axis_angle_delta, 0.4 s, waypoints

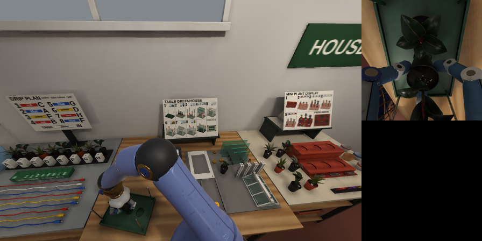R 301 399 91, 0 0 -100, 69 -72 0, 40, tips 0 -27 146, 25 15 146, -25 14 147. Base. Camera 27 143 804, 81 -8 -58, -9 -100 0

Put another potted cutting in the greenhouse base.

position: 0.0 -0.1 -1.7; gripper: 2.5; thumb: 0.0 1.3 -0.5; index: -1.8 -0.8 -0.7; middle: 1.7 -1.0 -0.8
